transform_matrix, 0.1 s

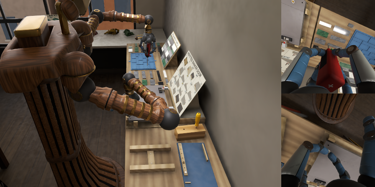R 351 42 109, 0 -1 -100, 45 89 -1, 5, tips 0 -12 163, 137 0 165, 0 12 163, -137 0 165. L 618 642 290, 0 1 -100, -83 56 1, 35, tips 0 30 176, 26 -1 176, -1 -24 176, -29 1 176. Base. Camera 181 -1121 1097, 17 80 -57, 98 -21 -1
right matrix: -0.891 0.454 0.000 0.351 0.454 0.891 -0.014 0.042 -0.007 -0.012 -1.000 0.109; gripper: 0.005; thumb: 0.000 -0.012 0.163; index: 0.137 0.000 0.165; middle: 0.000 0.012 0.163; ring: -0.137 0.000 0.165
left matrix: -0.562 -0.827 -0.004 0.618 -0.827 0.562 0.014 0.642 -0.009 0.011 -1.000 0.290; gripper: 0.035; thumb: 0.000 0.030 0.176; index: 0.026 -0.001 0.176; middle: -0.001 -0.024 0.176; ring: -0.029 0.001 0.176
base: 0.000 0.000 0.000

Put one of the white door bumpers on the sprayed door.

right matrix: -0.893 0.449 -0.004 0.350 0.449 0.893 -0.002 0.042 0.002 -0.004 -1.000 0.099; gripper: 0.000; thumb: 0.000 -0.011 0.162; middle: 0.000 0.010 0.162; ring: -0.137 0.000 0.164
left matrix: -0.562 -0.827 -0.004 0.618 -0.827 0.562 0.015 0.641 -0.010 0.011 -1.000 0.291; gripper: 0.021; thumb: -0.001 0.007 0.163; index: -0.007 0.001 0.155; middle: -0.002 0.005 0.158; ring: 0.004 0.001 0.155
